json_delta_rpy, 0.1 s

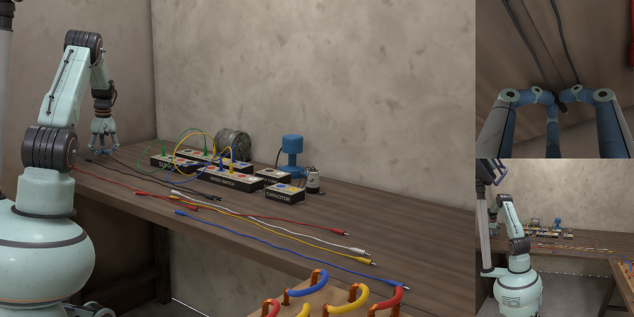R 405 408 27, -1 10 -100, -55 83 9, 6, tips 0 -9 130, 12 8 132, -9 1 130. Base. Camera -760 -1315 560, 72 64 -26, 66 -75 -1

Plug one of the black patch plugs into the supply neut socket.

{"arm": {"position": {"x": -0.4, "y": -3.6, "z": 12.0}, "grip": 0.00}}
